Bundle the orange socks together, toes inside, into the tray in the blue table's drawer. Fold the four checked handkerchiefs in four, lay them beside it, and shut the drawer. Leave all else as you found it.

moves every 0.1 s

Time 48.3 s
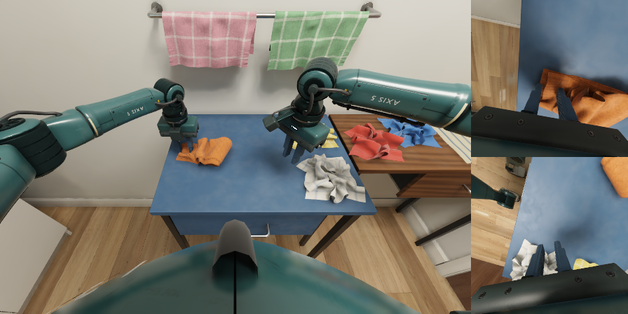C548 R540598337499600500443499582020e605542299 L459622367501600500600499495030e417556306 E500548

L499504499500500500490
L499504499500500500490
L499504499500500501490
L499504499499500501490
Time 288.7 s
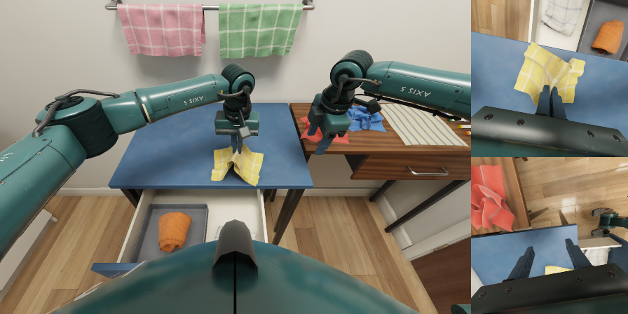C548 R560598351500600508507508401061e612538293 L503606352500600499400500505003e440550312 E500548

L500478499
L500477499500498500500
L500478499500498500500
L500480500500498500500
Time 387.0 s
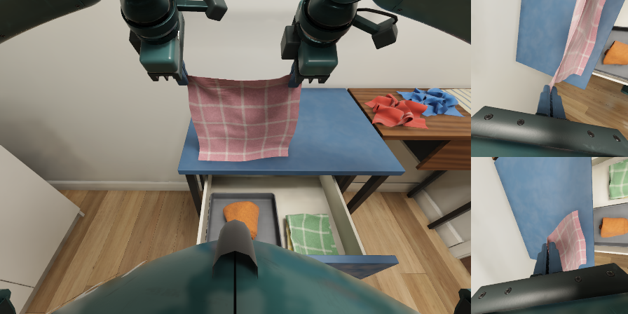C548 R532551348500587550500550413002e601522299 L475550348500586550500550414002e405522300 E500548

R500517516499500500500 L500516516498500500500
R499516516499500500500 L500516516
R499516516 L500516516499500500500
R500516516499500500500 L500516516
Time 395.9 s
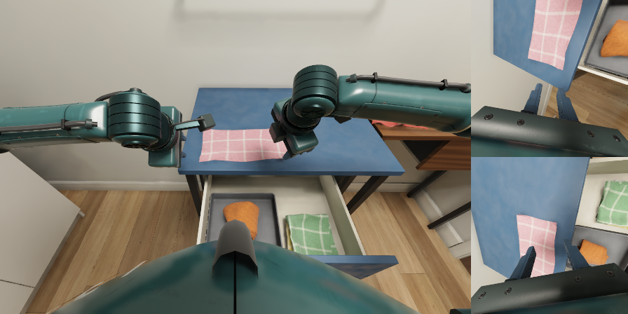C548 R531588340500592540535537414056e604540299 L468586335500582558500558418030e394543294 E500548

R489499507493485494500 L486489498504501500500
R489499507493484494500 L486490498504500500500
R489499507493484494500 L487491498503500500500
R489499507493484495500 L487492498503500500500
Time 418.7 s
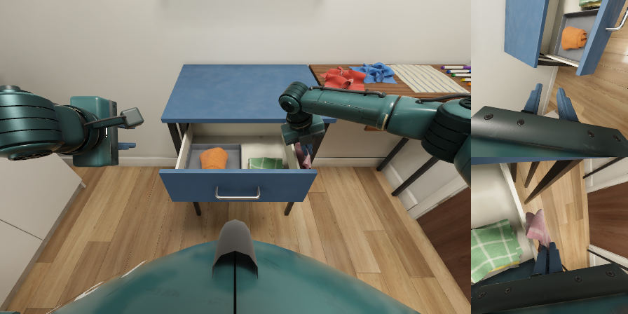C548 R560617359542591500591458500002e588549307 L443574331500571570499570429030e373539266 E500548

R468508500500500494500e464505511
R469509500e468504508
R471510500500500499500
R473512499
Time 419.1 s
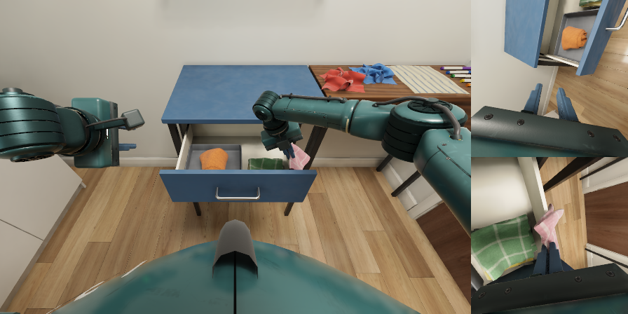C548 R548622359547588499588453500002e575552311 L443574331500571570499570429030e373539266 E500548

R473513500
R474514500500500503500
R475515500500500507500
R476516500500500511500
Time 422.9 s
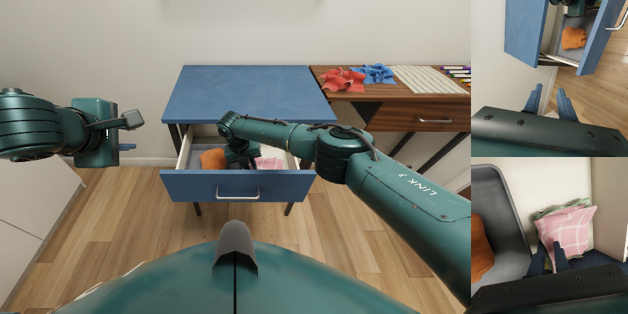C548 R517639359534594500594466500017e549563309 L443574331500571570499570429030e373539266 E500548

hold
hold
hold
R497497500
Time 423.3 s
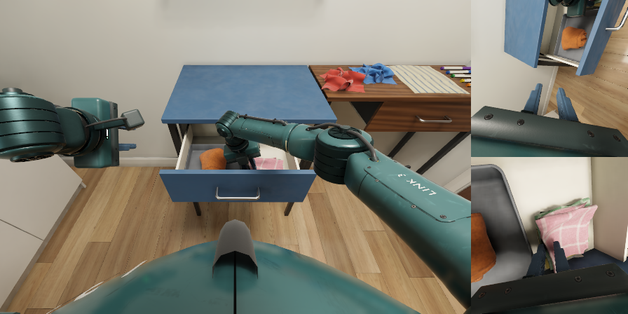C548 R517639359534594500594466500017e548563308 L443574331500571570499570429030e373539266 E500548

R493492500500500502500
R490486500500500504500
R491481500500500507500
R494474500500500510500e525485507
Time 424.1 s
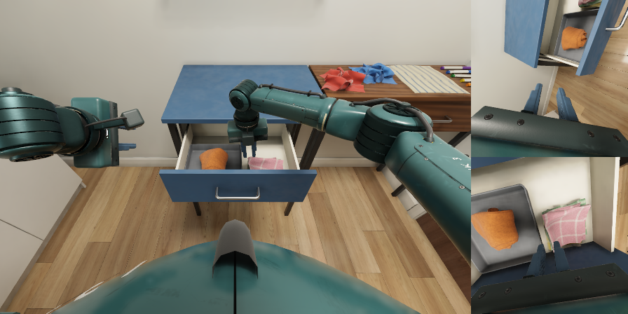C548 R514617359508600501600492500017e566554312 L443574331500571570499570429030e373539266 E500548

R506465499499500507500
R508466499499500504500
R511467498500500503500
R513467496500500502500
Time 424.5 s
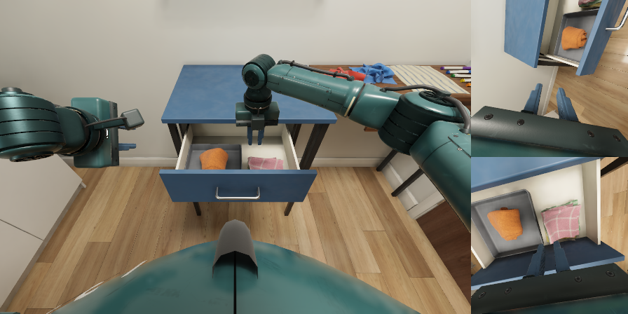C548 R518603358502600501600498500017e574548311 L443574331500571570499570429030e373539266 E500548

R515467496
R514471496499500501500
R513477496
R510483497e511490497
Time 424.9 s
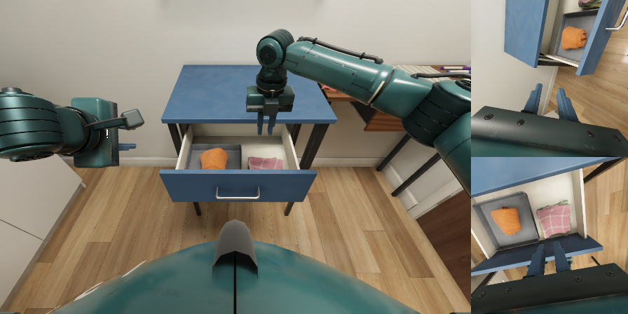C548 R524591357500600500600500500017e581543310 L443574331500571570499570429030e373539266 E500548

R507489498500500500500e508490498
R504495499e504495499
hold
hold
hold
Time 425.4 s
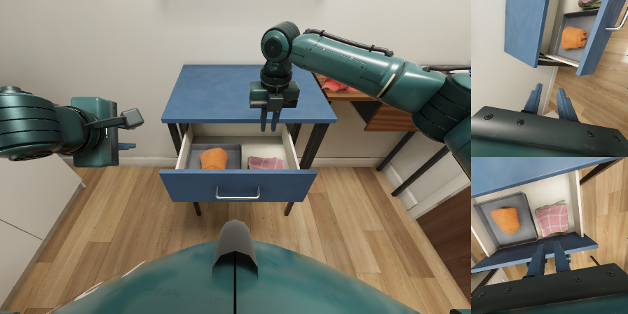C548 R525589356501600500600499500017e583541310 L443574331500571570499570429030e373539266 E500548

R503500499501501500522 L505501500500500500503
R507499498502503500500 L510502500
R513498497503505501500 L518504500
R518497496504506501500 L524506500499500500500
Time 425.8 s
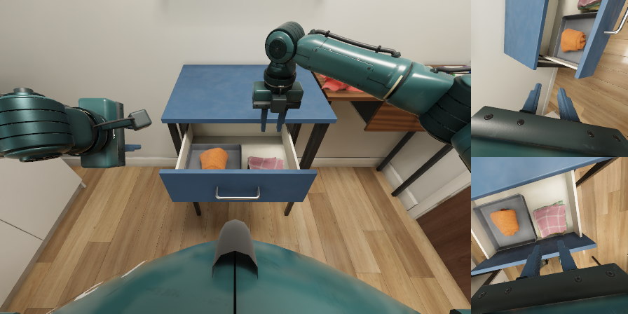C548 R528588356500600503600500496036e587541309 L447575331501571571499571429033e376540271 E500548

R523496494505507501500 L530509500
R525495493506508501500 L533512499499499500500
R526496493506509501500 L534513499
R526496493505509501500 L534514499
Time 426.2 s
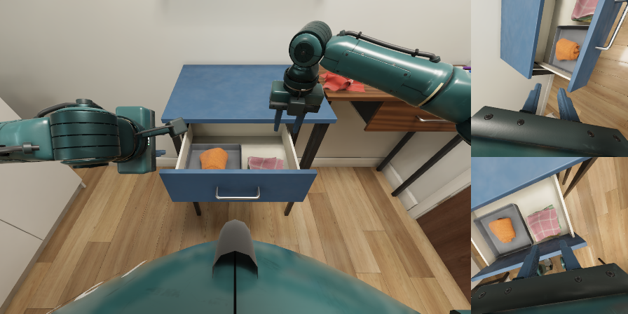C548 R538587353500599511599502485039e598541303 L461579331500572570500570428033e386543286 E500548

R526497493505509501500 L532516500e531507530
R525497493505508501500 L530517499e531508526
R524498493504508501500 L528517498
R523498493504508501500 L527519496
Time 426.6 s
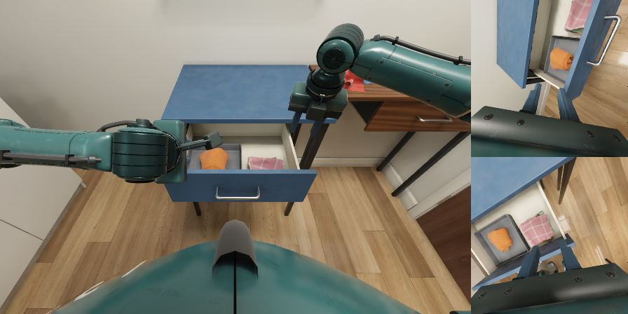C548 R548585350500598518596505473039e608541296 L473586331500572570500570428033e399547297 E500548

R522498493504507501500 L527521493
R522498493504507502500 L526523489
R523499493504507502500 L525525487501500500500
R522499493504507502500 L524527486
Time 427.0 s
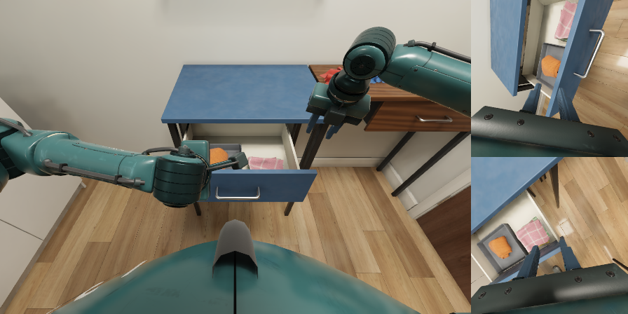C548 R558585347500597524593509464039e617541288 L484595327500571570500570429033e411555303 E500548

R521499492504507502500 L523529485502500500500
R521499492503507501500 L521529487
R520499493503506501500 L519529490502500500500
R520500494503506502500 L518531493502500500500
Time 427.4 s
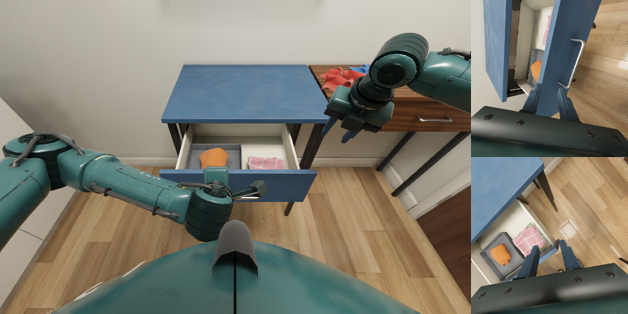C548 R566584344500596529589513456039e623542280 L493608322500569572500572431033e422565305 E500548

R520500494503506502500 L517531496503500500500e520516499
R520500493503507502500 L515531499503500499500
R517500494502506502500 L512528501503500499500
R514500495502504502500 L509525502502500500500
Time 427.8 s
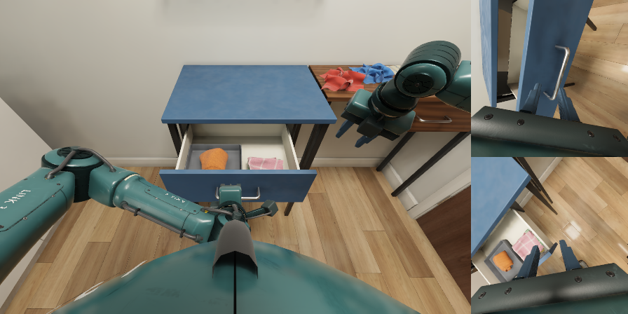C548 R574585341500594533584518448039e628542272 L499620321500566575500575434033e430572304 E500548

R510500497501503501500 L506519502502501500500
R507500498 L504513501
R503500499500501500500 L501507501
L501502501500500500500
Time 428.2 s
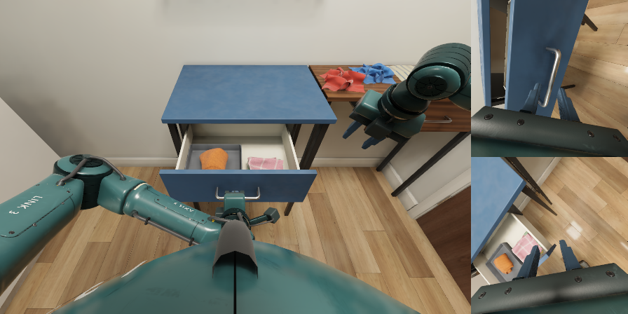C548 R577584340500594534582520446039e630541268 L501627322500564577500577436033e432575303 E500548

L500500500
hold
hold
L500501502
L500503504
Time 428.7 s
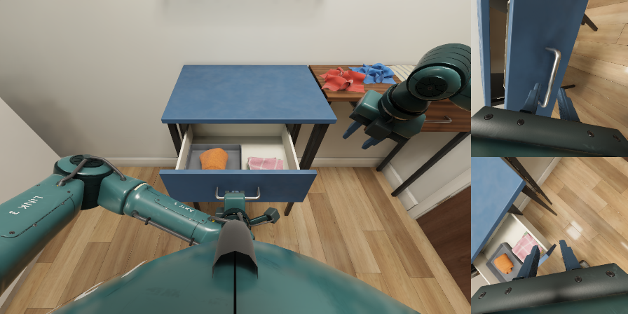C548 R577585340500594534582520446039e630541268 L501627322500564577500577436033e432575303 E500548

L500506508
L500509510
L500510511
L500509510
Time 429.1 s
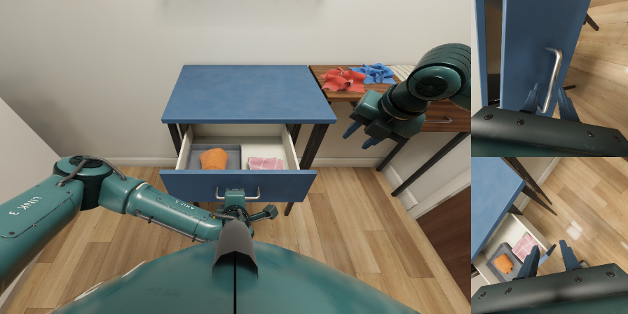C548 R577584340500594534582520446039e630541268 L501630326500564577500577436033e431575302 E500548

L500507508
L500505505
L500503502
hold
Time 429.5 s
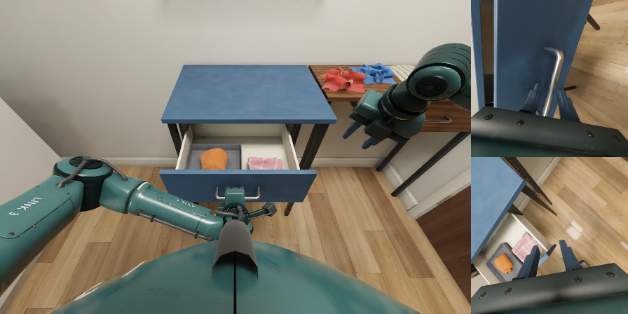C548 R577584340500594534582520446039e630541268 L501632328500564577500577436033e431576302 E500548

hold
L500500500500499500500
hold
hold
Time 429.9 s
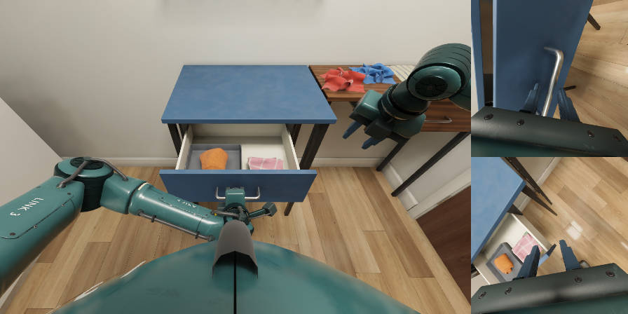C548 R577584340500594534582520446039e630541268 L501632328500564577500577436033e431576302 E500548

L500500500500500500467
hold
hold
hold
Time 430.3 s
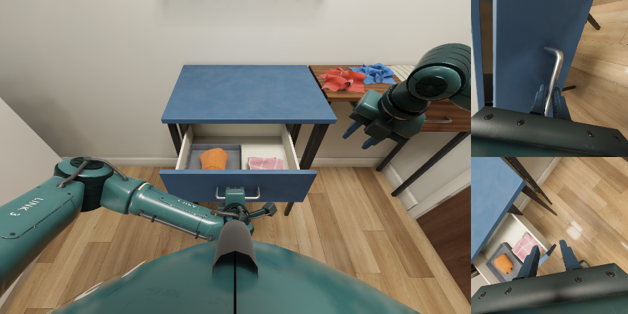C548 R577584340500594534582520446039e630541268 L501632328500564577500577436011e431576302 E500548

hold
L500500500
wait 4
L500500501
L500500504
L500500508
L500500513
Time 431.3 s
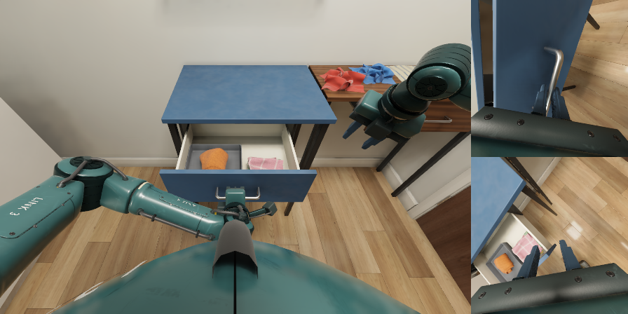C548 R577584340500594534582520446039e630541269 L501632329500565576500576435011e431576302 E500548

L500500520
L500500525
L500500526
L500500527
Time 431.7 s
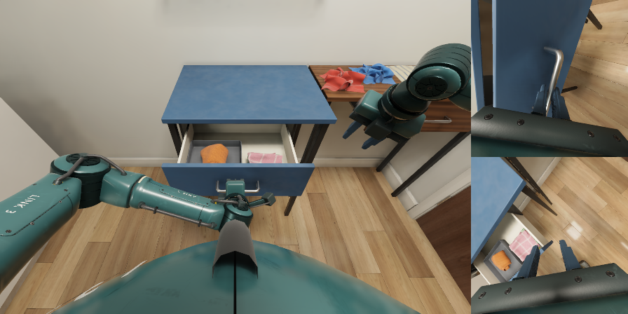C548 R577584340500594534582520446039e630541269 L501632335500565576500576435011e431574303 E500548

L500500528
L500499527
L500499527
L500499527
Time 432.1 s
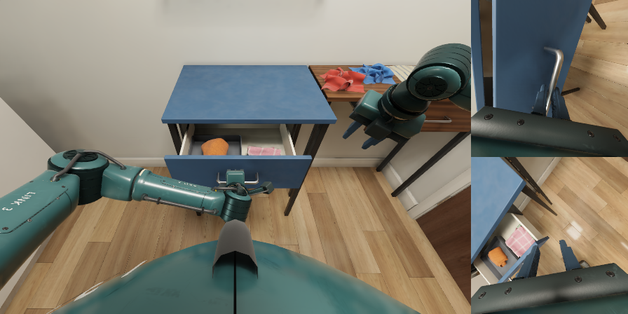C548 R577584340500594534582520446039e630541269 L501632343500565576500576435011e431573304 E500548

L500499528
L500499527
L500499527
L500499527
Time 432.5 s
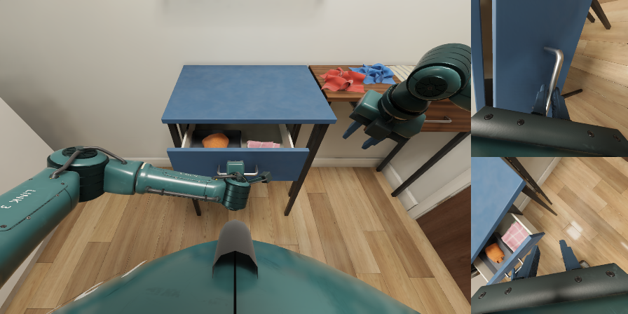C548 R577584340500594534582520446039e630541269 L501633352499565576500576435011e431571305 E500548

L500499527
L500499527
L500499527
L500499527
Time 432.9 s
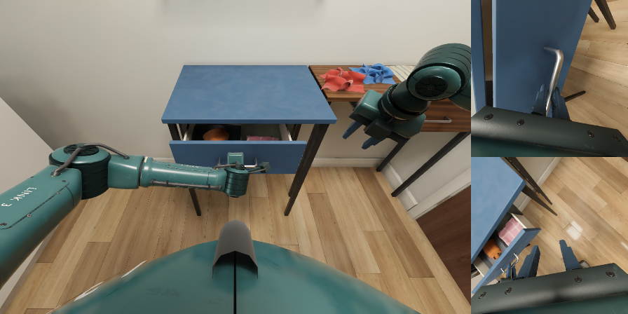C548 R577584340500594534582520446039e630541269 L501633360499565576500576435011e433570305 E500548

L500499526
L500499526
L500499526
L500499527
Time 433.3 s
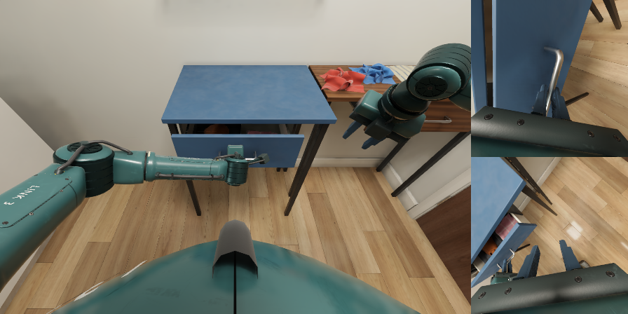C548 R577584340500594534582520446039e630541269 L501633368499565576500576435011e435570306 E500548

L500499526
L500499526
L500499525
L500499523
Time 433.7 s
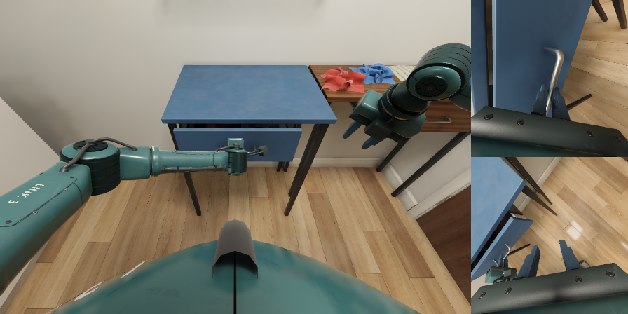C548 R577584340500594534582520446039e630541269 L501633376499565576500576435011e437569307 E500548

L500499519
L500499515
L500499511
L500499509
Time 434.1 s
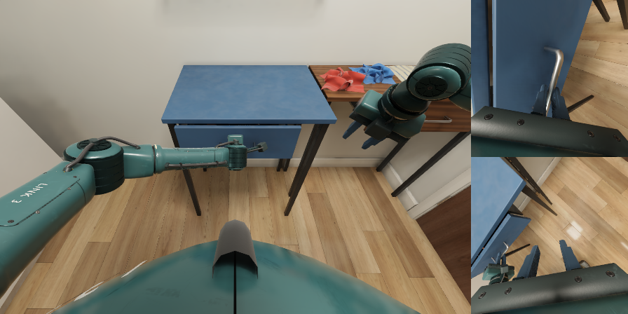C548 R577584340500594534582520446039e630541269 L501633379499565576500576435011e439569307 E500548

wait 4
L500499507
hold
L500499508
L500499509
L500499510
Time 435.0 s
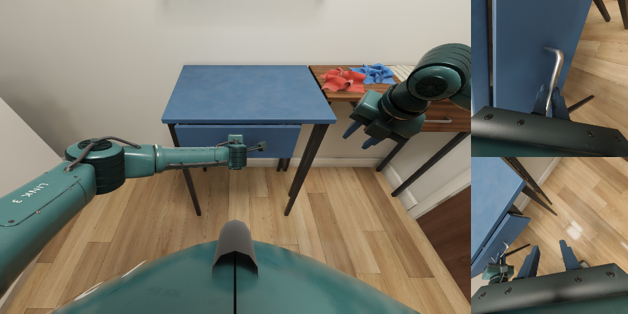C548 R577584340500594534582520446039e630541269 L501633380499565576500576435011e440569307 E500548

L500499510
L500499509
L500499509
L500499510
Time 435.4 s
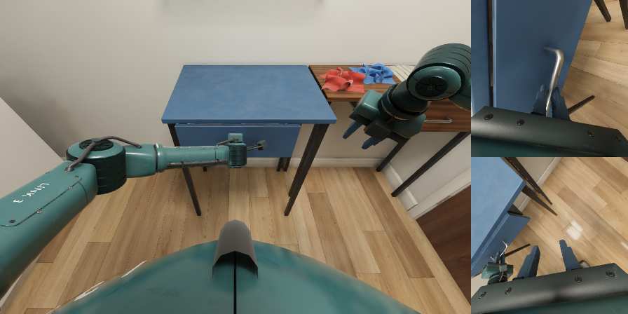C548 R577584340500594534582520446039e630541269 L501633381499565576500576435011e440569307 E500548

L500499510
L500499510
L500499509
L500499509
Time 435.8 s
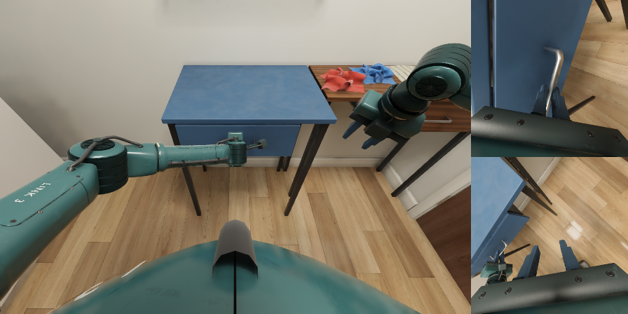C548 R577584340500594534582520446039e630541269 L501633382499565576500576435011e441569307 E500548

L500499510
L500499510
L500499510
L500499509
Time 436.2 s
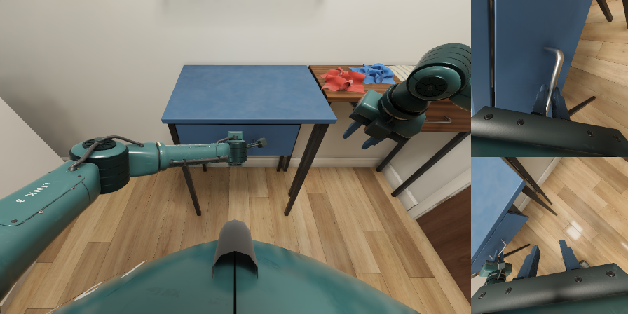C548 R577584340500594534582520446039e630541269 L501633383499565576500576435011e442569307 E500548

L500499509
L500499509
L500499510
L500499510
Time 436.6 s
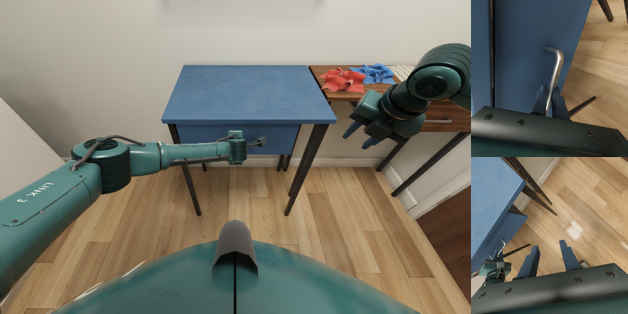C548 R577584340500594534582520446039e630541269 L501633385499565576500576435011e442569307 E500548

L500498509
L500498509
L500498510
L500498510
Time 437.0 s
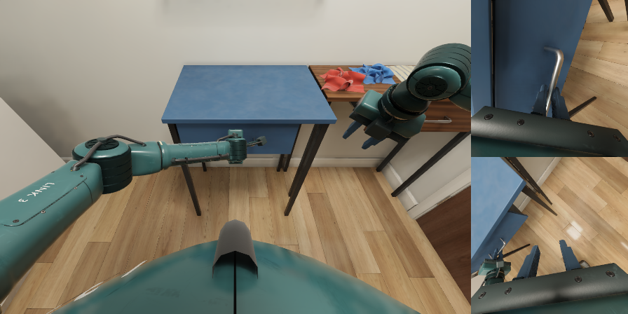C548 R577584340500594534582520446039e630541269 L501633385499565576500576435011e443569307 E500548

L500498511
L500501501500500500500
L500500501501500500500
hold
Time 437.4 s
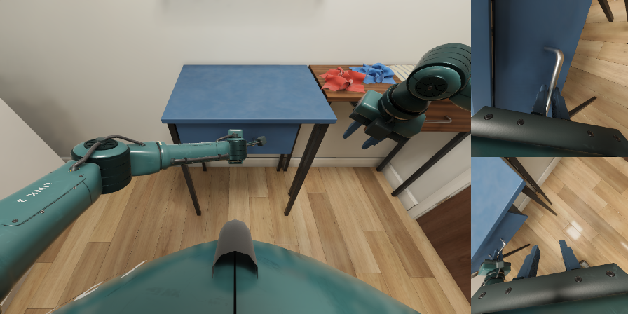C548 R577584340500594534582520446039e630541268 L501633385499565576500576435011e442569307 E500548

hold
hold
hold
L501499501501500499519
hold
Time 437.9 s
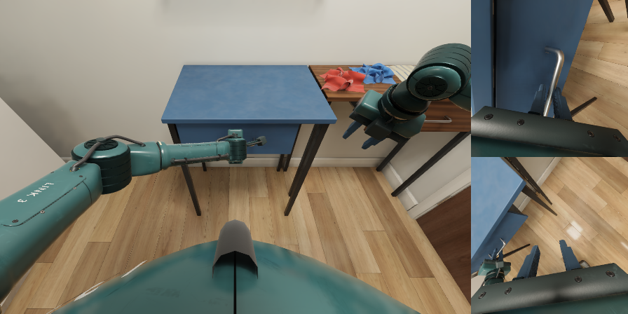C548 R577584340500594534582520446039e630541268 L501632385500565576500576435021e442569307 E500548

L500499501501500500500
hold
hold
hold
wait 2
